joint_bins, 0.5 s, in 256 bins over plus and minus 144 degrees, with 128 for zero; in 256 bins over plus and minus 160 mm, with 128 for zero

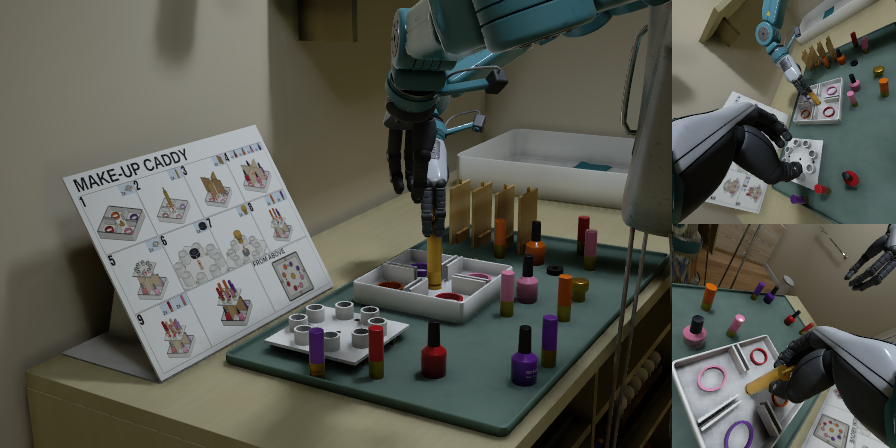R joints 77 4 -117 47 -39 54 85, 457 -1 123, 1 -1 -100, -42 91 -1, 17, tips 14 30 124, 24 63 125, 6 61 125. L joints 66 82 -84 130 69 -41 8, 356 259 258, 0 0 -100, -71 71 0, 35, tips 15 -22 124, 24 -72 125, 6 -72 125. Torso joints 468. Base. Camera -209 1301 562, 52 -80 -28, -84 -54 -2

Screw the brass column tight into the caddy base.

135 133 117 147 127 100 157 3 129 131 127 128 126 128 128 126 127 128 128 128 128 128 128 128 93 128 128 128 128 128 128 128 128 128 128 128 128 128
